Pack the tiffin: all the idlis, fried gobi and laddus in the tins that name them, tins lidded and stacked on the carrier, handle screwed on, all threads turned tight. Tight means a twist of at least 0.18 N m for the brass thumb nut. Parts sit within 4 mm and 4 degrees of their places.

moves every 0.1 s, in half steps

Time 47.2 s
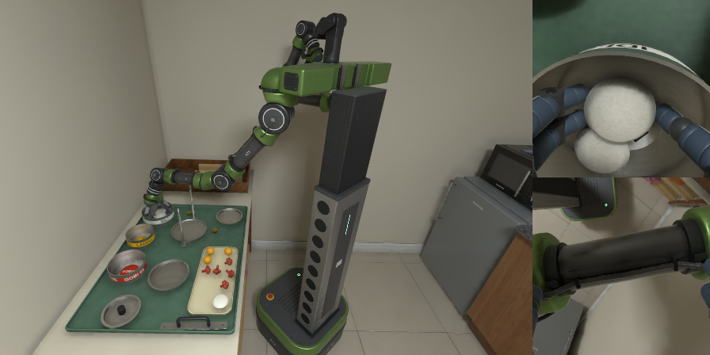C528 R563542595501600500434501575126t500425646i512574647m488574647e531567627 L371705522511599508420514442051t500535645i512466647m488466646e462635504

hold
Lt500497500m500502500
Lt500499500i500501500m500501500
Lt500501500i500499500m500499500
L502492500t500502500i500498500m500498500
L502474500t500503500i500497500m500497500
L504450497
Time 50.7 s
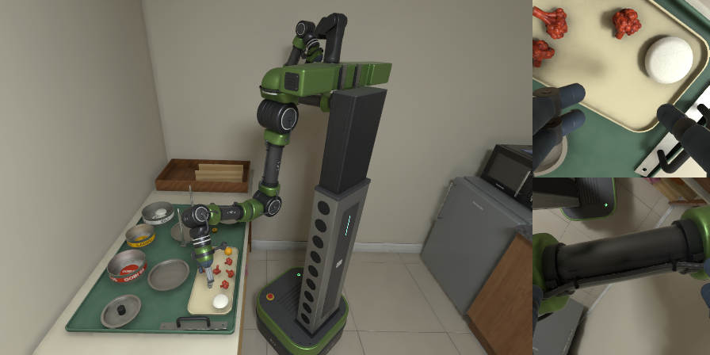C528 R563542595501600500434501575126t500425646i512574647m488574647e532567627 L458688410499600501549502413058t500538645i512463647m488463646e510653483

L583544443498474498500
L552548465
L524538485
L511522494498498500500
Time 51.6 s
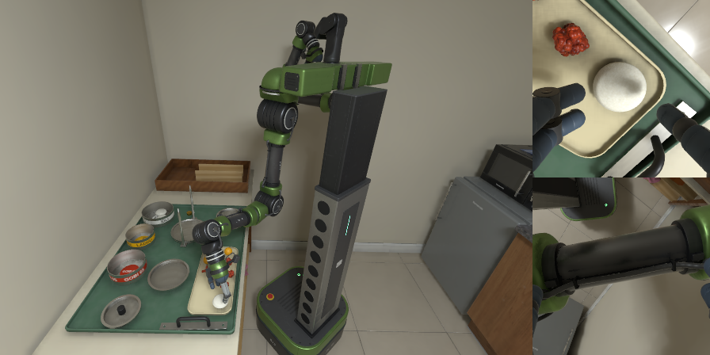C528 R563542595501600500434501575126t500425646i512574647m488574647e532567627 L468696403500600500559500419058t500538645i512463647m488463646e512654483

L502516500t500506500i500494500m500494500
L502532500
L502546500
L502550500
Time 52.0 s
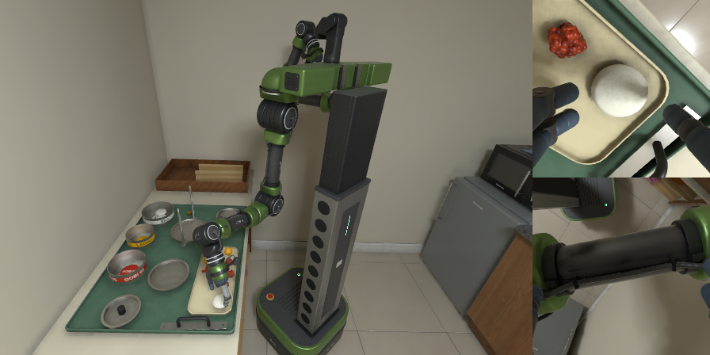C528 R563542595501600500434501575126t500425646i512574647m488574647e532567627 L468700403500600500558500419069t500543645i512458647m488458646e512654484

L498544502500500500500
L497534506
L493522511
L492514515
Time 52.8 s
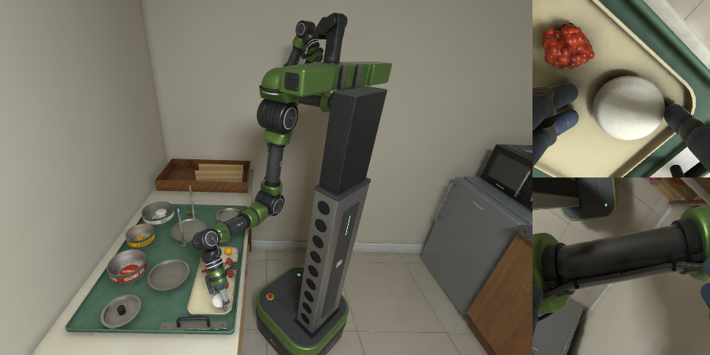C528 R563542595501600500434501575126t500425646i512574647m488574647e532567627 L466708405500600500558500419070t500544645i512457647m488457646e513654485

hold
L502500500
hold
hold
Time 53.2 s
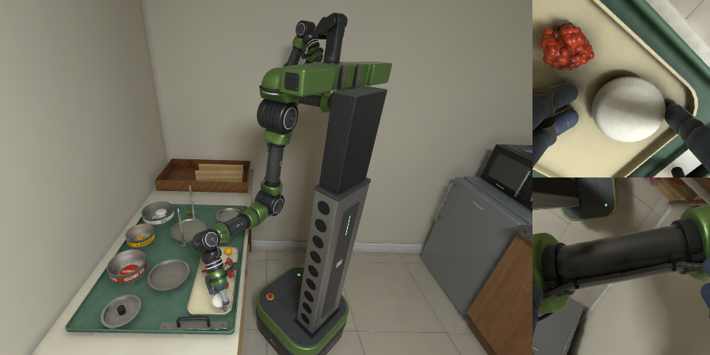C528 R563542595501600500434501575126t500425646i512574647m488574647e532567627 L466708405500600500558500419070t500544645i512457647m488457646e512654485

hold
hold
hold
hold
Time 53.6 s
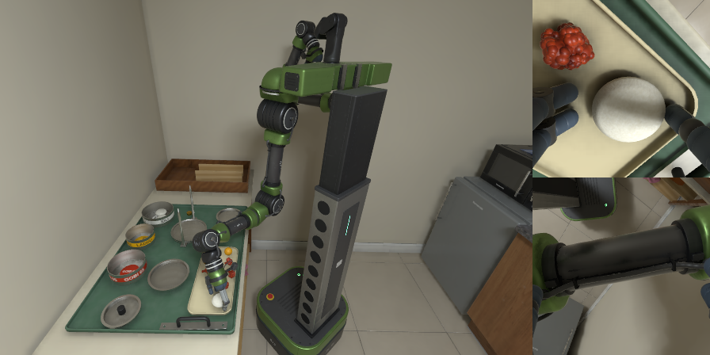C528 R563542595501600500434501575126t500425646i512574647m488574647e532567627 L466708405500600500558500419070t500544645i512457647m488457646e513654485

hold
Li500499500
hold
hold
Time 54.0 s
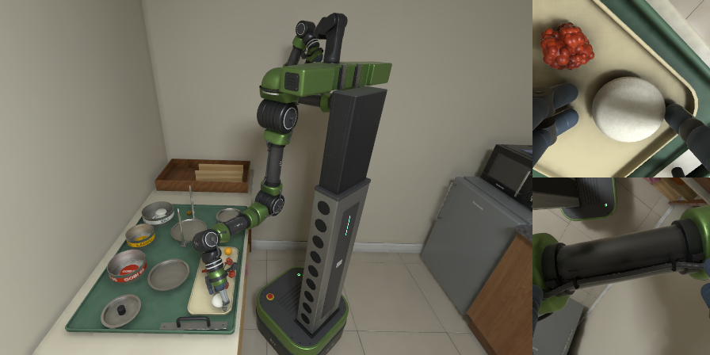C528 R563542595501600500434501575126t500425646i512574647m488574647e532567627 L466708405500600500559500419070t500544645i512457647m488457646e513654485

hold
Lt500497500i500502500m500503500
Lt500495500i500505500m500505500
Lt500495500m500505500
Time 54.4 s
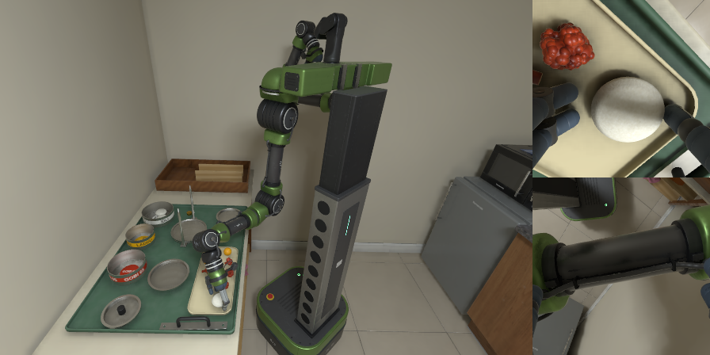C528 R563542595501600500434501575126t500425646i512574647m488574647e532567627 L466708405500600500558500419066t500542645i512458647m488459646e513654485

Lt500495500i500505500m500505500
Lt500495500i500505500m500505500
Lt500495500i500505500m500505500
Lt500495500i500505500m500505500
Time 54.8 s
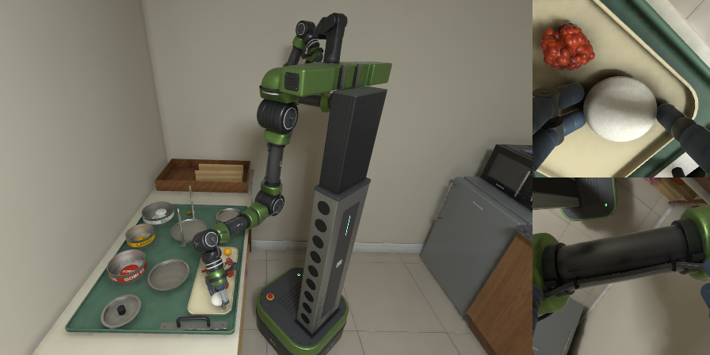C528 R563542595501600500434501575126t500425646i512574647m488574647e532567627 L466708406500600500558500419056t500537645i512463647m488465646e513654485

Lt500499500i500505500m500501500
Lt500501500i500505500m500499500
Lt500501500i500505500
Lt500499500i500501500m500501500
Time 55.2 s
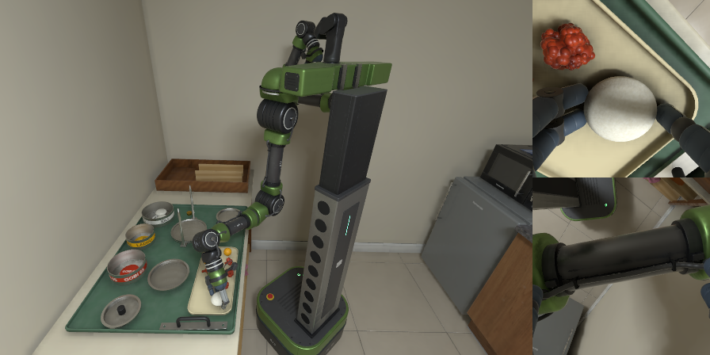C528 R563542595501600500434501575126t500425646i512574647m488574647e532567627 L466708406500600500558500419055t500537645i512466647m488465646e513654485

Lt500495500i500502500m500503500
hold
L502484500m500503500
L502466500t500496499i500503499
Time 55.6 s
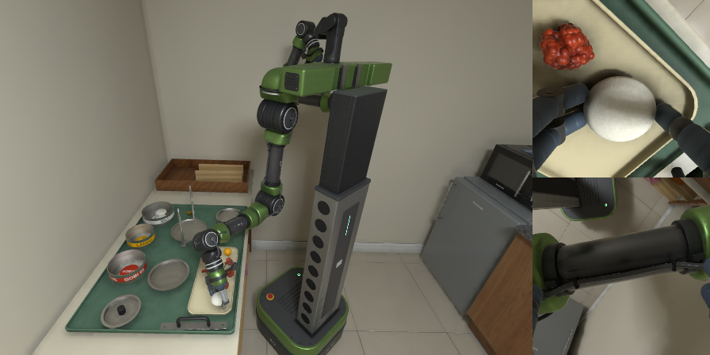C528 R563542595501600500434501575126t500425646i512574647m488574647e532567627 L466708405500600500558500419053t500535646i512466647m488465647e513654485

L498446502t500496499i500504499m500504499
L491434505
L470436516
L445444527502502502500
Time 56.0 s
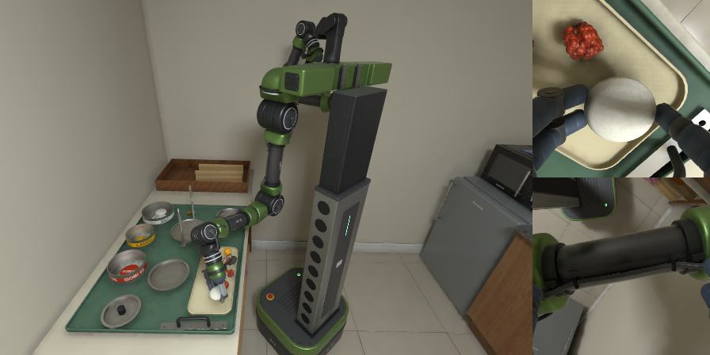C528 R563542595501600500434501575126t500425646i512574647m488574647e531567627 L465700406500600500559500419051t500535645i512466646m488466646e512654484

L413460544
L388474555504502503500
L371484564504502503500
L364490569506502503500
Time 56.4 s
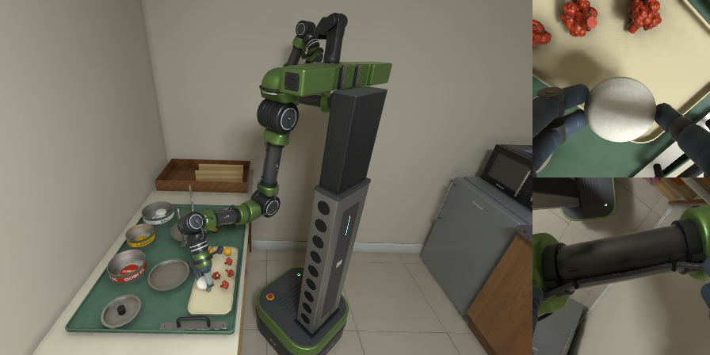C528 R563542595501600500434501575126t500425646i512574647m488574647e532567627 L450695413499600501558502418051t500535645i512466646m488466646e506653481

L362490571506504503500
L360490571
L360490573506504503500
L360490573507502505500
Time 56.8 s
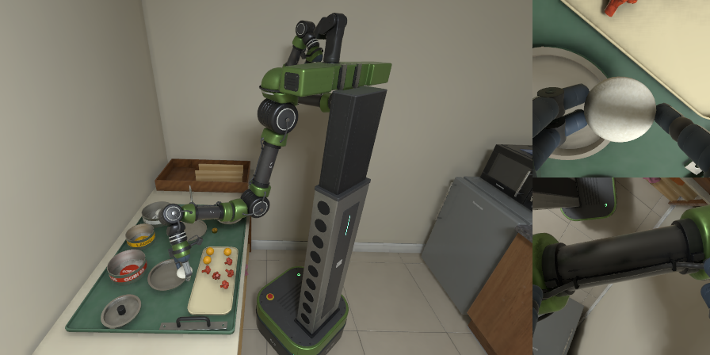C528 R562542595501600500434501575126t500425646i512574647m488574647e532567627 L429694424498600504556504417051t500535645i512466646m488466646e495651478

L362490573507502505500
L362488573505502505500
L365488576505502505500
L370488584505504505500
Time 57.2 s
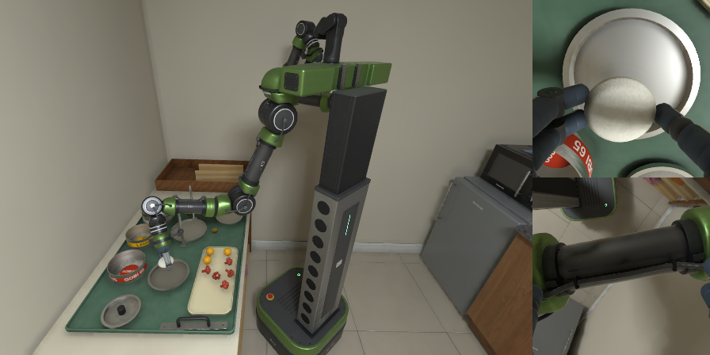C528 R562542595501600500434501575126t500425646i512574647m488574647e532567627 L408693435496600506555507417051t500535645i512466646m488466646e481646476

L379488595
L391488609506504503500
L407488621506502503500
L421488634507502505500
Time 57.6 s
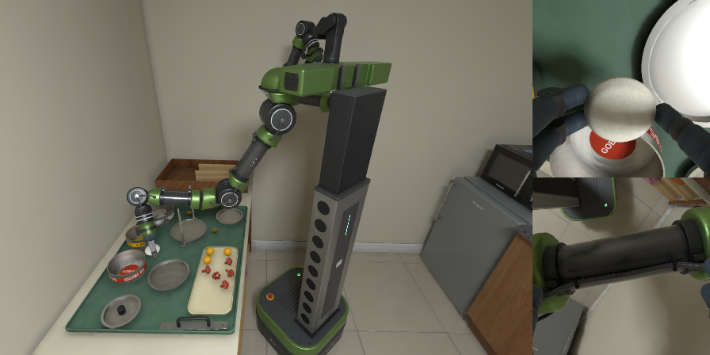C528 R562542595501600500434501575126t500425646i512574647m488574647e532567627 L390691451495599509554510416051t500535645i512466646m488466646e468640479

L432490640507502505500
L441490645
L443490647504504503500
L445490647504504503500
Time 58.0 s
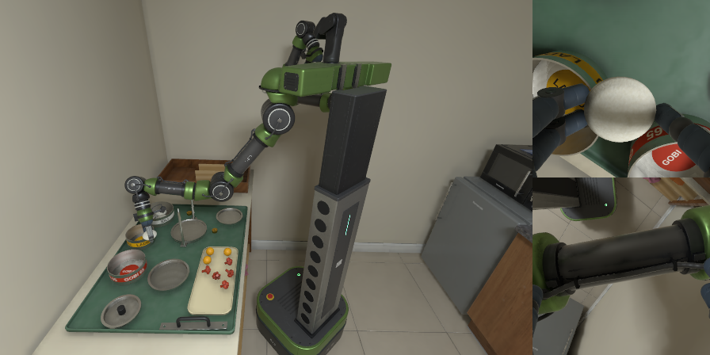C528 R563542595501600500434501575126t500425646i512574647m488574647e532567627 L380690472493599511553513416051t500535645i512466646m488466646e461635486

L445488647506504503500
L445488647506502503500
L447488646506502503500
L447488646505502505500
